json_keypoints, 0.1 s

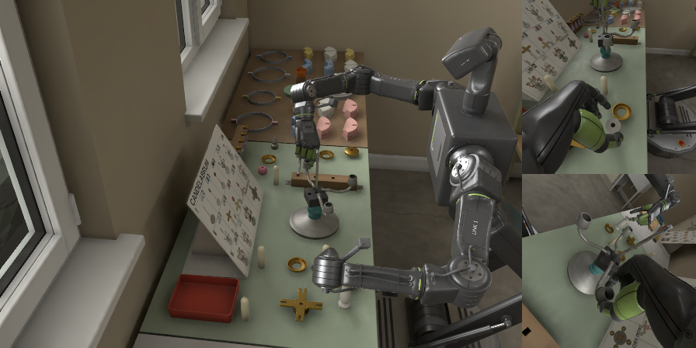R 478 -52 165, 11 4 -99, -33 94 0, 13, tips 15 27 125, 15 64 125, 6 45 62, -10 43 56, -22 42 51. L 350 386 114, -47 -28 -84, -50 87 -1, 30, tips 15 -16 124, 15 -77 125, 6 -43 74, -10 -41 66, -21 -39 59. Base. Camera 418 1376 1106, 12 -81 -57, -99 -14 -2
{"right": {"points": [465.2, -56.4, 283.8, 483.4, -67.1, 164.5, 472.4, -36.3, 164.6], "thumb": [14.6, 26.9, 124.7], "index": [15.1, 64.0, 124.9], "middle": [6.4, 45.1, 62.0], "ring": [-10.3, 42.9, 55.6], "little": [-22.2, 42.3, 50.9]}, "left": {"points": [405.8, 419.6, 215.1, 337.2, 407.8, 114.2, 362.0, 364.8, 114.6], "thumb": [15.3, -15.8, 124.2], "index": [14.5, -77.5, 125.4], "middle": [6.4, -43.4, 74.2], "ring": [-9.9, -40.6, 65.7], "little": [-21.0, -39.3, 59.3]}, "base": [0.0, 0.0, 0.000]}

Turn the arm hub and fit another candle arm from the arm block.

{"right": {"points": [438.8, -57.0, 283.9, 453.4, -65.3, 164.7, 451.1, -45.5, 164.7], "thumb": [15.6, 41.9, 120.7], "index": [17.1, 51.0, 121.9], "middle": [6.4, 45.1, 63.0], "ring": [-10.6, 42.3, 55.8], "little": [-21.8, 42.3, 51.1]}, "left": {"points": [405.6, 419.7, 215.2, 337.1, 407.9, 114.3, 361.8, 365.0, 114.6], "thumb": [14.5, -15.6, 124.2], "index": [14.5, -77.8, 125.3], "middle": [6.4, -43.4, 74.3], "ring": [-9.9, -40.5, 65.5], "little": [-20.6, -39.3, 59.4]}}
